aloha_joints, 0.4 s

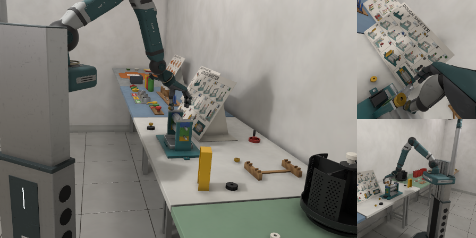R joints 35 44 119 -26 0, 509 -297 1026, 9 -6 -99, 81 -57 10, 63, tips 14 9 125, 22 86 125, 4 86 125. Torso joints 849. Base. Camera -943 -892 1389, 89 37 -26, 39 -92 6
[0.611, 0.772, 2.072, -0.451, 0.002, 0.65, 0.014, 0.009, 0.125, 0.022, 0.086, 0.125, 0.004, 0.086, 0.125, 0.849, 0.000, 0.000, 0.000]

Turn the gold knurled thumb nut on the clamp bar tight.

[0.612, 0.765, 2.091, -0.463, 0.002, 0.67, 0.015, 0.007, 0.125, 0.022, 0.086, 0.126, 0.004, 0.087, 0.125, 0.849, 0.000, 0.000, 0.000]
